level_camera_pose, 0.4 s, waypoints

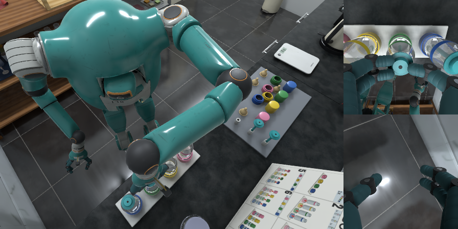R -505 1071 264, -20 86 -47, -91 -34 -25, 61, tips 0 -39 145, 12 39 146, -12 39 146. L -52 601 114, -1 100 -1, -74 -2 -67, 18, tips 0 18 129, 12 -17 131, -12 -16 131. Base. Camera 1536, 3 86 51, 100 -3 0
R374768316480586453409466475061t500500500i500500500m500500500 L487650279499600499426498433018t500500500i500500500m500500500 B500500500

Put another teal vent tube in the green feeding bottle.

L487648278499600499426498433023t500503500i500497500m500497500
